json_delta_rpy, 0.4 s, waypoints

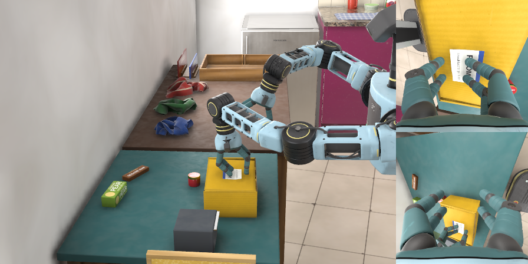R 491 -208 181, 40 2 -92, -91 -4 -40, 61, tips 19 -39 131, 19 39 131, -19 39 131, -19 -39 131. L 538 10 104, -17 -1 -99, 98 5 -17, 35, tips 19 12 129, 19 -39 133, -19 -40 132, -19 9 130. Base. Camera 425 1662 889, 13 -92 -37, -99 -12 -3

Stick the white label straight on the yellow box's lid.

{"right": {"position": {"x": 1.4, "y": -0.1, "z": -1.1}, "rotation": {"roll": -0.1, "pitch": 0.1, "yaw": 0.0}, "grip": 0.54, "thumb": {"thumb_x": 0.0, "thumb_y": 0.1, "thumb_z": 0.2}, "index": {"index_x": 0.0, "index_y": -0.3, "index_z": 0.0}, "middle": {"middle_x": 0.0, "middle_y": -0.4, "middle_z": 0.0}, "ring": {"ring_x": 0.0, "ring_y": 0.3, "ring_z": 0.5}}, "left": {"position": {"x": 2.3, "y": 0.2, "z": 12.3}, "rotation": {"roll": 0.2, "pitch": -3.8, "yaw": 0.3}, "grip": 0.30, "thumb": {"thumb_x": 0.0, "thumb_y": 13.9, "thumb_z": 1.4}, "index": {"index_x": 0.0, "index_y": 14.2, "index_z": -1.6}, "middle": {"middle_x": 0.0, "middle_y": 15.2, "middle_z": -1.0}, "ring": {"ring_x": 0.0, "ring_y": 17.0, "ring_z": 1.0}}, "base": {"forward": -0.5, "left": 0.4, "turn_left": 0.0}}
